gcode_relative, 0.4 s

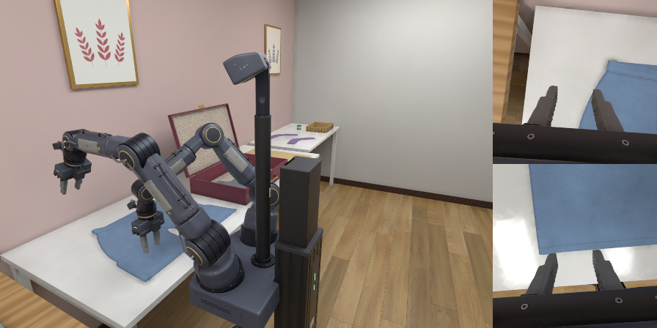R 342 180 882, 0 -1 -100, 0 -100 1, 44. L 657 252 1080, 47 0 -88, 0 -100 0, 44. Base. Camera -432 832 1501, 47 -83 -31, -87 -48 -2

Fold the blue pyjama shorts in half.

T1 G91 G1 X-5.3 Y29.0 Z-26.2
T2 G91 G1 X10.6 Y-7.7 Z-15.9 A-0.1 B-1.7 C0.0 S43.6
